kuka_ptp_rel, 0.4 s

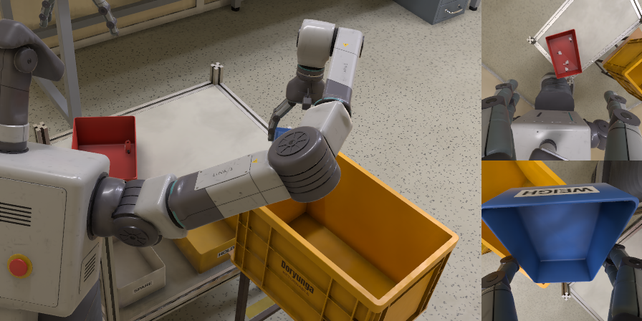R joints 33 123 -6 90 -59 102 81, 509 -537 911, -20 -1 -98, -9 100 0, 115, tips 0 -67 146, 12 65 147, -12 65 148. L joints 164 9 -87 66 -49 115 -23, 489 -41 1132, 0 0 -100, 0 -100 0, 126, tips 0 75 145, 12 -74 147, -12 -74 147. Torso joints 31. Camera -649 -521 1879, 73 7 -68, 17 -98 7

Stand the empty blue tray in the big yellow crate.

R: PTP_REL {A1 15.82, A2 -4.81, A3 -10.80, A4 2.37, A5 -5.81, A6 -3.15, A7 -13.25}
R: GRIP(100.1)
L: PTP_REL {A1 0.09, A2 0.01, A3 0.04, A4 -0.08, A5 0.01, A6 0.08, A7 -0.02}
